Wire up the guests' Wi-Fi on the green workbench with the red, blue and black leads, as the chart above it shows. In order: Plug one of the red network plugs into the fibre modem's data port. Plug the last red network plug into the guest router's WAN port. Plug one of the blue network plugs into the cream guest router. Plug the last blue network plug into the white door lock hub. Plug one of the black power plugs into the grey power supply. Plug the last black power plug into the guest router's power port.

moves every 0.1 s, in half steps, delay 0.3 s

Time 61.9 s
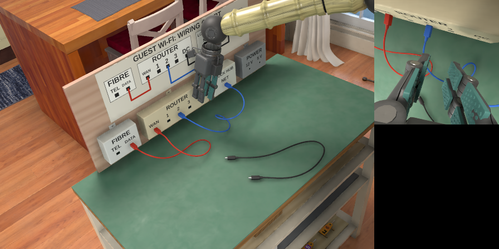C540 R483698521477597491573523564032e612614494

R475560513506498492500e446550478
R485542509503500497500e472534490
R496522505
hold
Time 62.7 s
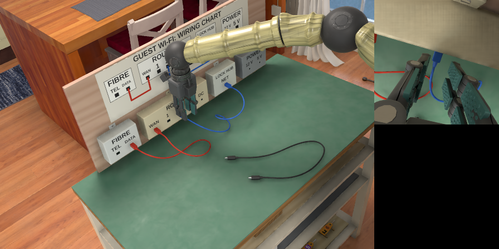C540 R469712520496600504575500566032e583630482

R491518500
R496518500
R500516500
R500514500
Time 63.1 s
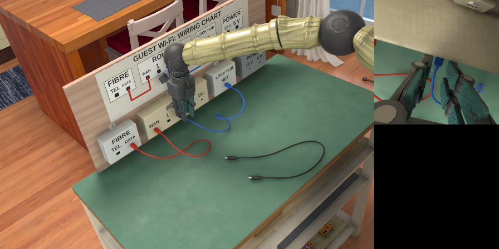C540 R467714520497600504575500566024e581631481

R500510500
hold
hold
R500498500500500500476
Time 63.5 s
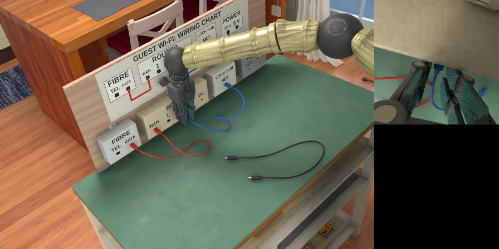C540 R467718520496600504575500566024e580633481

hold
hold
hold
hold
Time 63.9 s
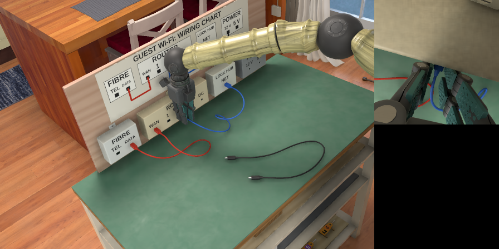C540 R467718520496600504575500566013e580634481

hold
R497500501
R496500505
R492500507
R489500510
R487500514
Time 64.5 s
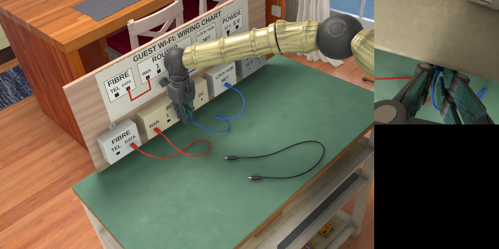C540 R467718520497600504575500566013e580634481

R484500517
R497504501500500500500
R497502501
hold
